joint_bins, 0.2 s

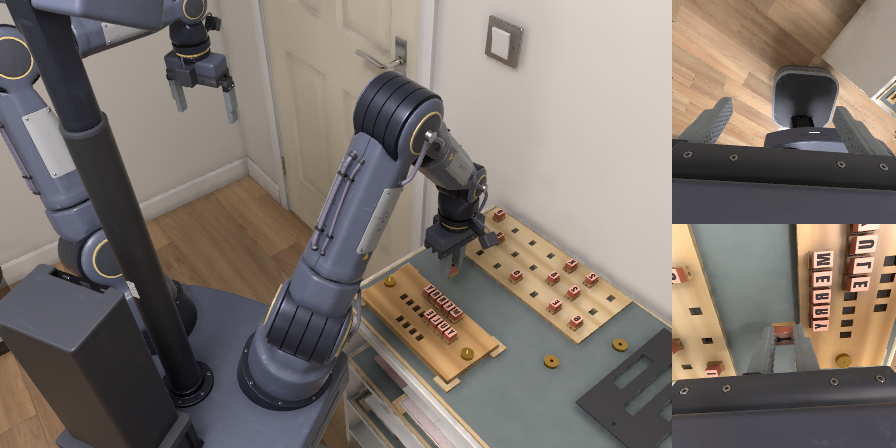R joints -8 24 -31 112 -10 40 106, 396 -337 90, 1 0 -100, -87 50 -1, 19. L joints -17 10 2 91 -19 87 21, 405 186 332, 0 0 -100, 0 -100 0, 110. Torso joints 504. Base. Camera -423 -508 984, 65 33 -68, 41 -91 -5

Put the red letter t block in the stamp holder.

114 108 117 160 113 116 140 0 128 128 128 128 128 128 128 255 128 128 128 128
